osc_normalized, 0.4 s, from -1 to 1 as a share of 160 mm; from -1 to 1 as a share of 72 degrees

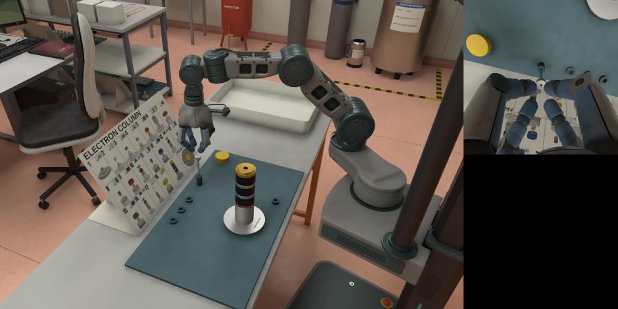R 593 207 177, 0 0 -100, 28 96 0, 22, tips 0 -21 157, 20 0 157, 0 20 157, -19 0 157. Camera -106 949 890, 48 -64 -59, -80 -60 0

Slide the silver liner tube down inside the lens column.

[0.001, 0.000, -0.044, 0.000, 0.000, 0.000, 0.68, 0.000, 0.000, 0.000, 0.000, 0.000, 0.000, 0.000, 0.000, 0.000, 0.000, 0.000, 0.000]
